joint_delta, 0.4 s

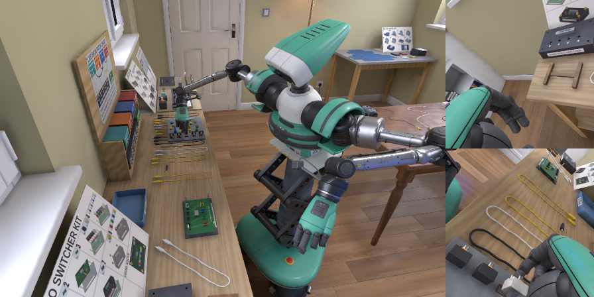R joints 81 101 -92 83 136 -73 -103, 341 -545 51, 1 -1 -100, 35 94 -1, 7, tips 15 31 124, 15 62 125, 7 44 69, -10 40 61, -21 40 55. L joints 68 112 -54 131 72 -61 54, 421 430 203, 1 0 -100, -92 -39 -1, 22, tips 15 -28 124, 24 -65 125, 7 -65 125, -10 -40 66, -21 -39 59. Torso joints 190. Base. Camera 855 728 805, -43 -72 -54, -86 51 1

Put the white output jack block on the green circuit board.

R504509518508492484516493t501513496i502487496m500500495r500500497l500501497 L500500500500500500500499t500500500i500501500l500500500 B500500500
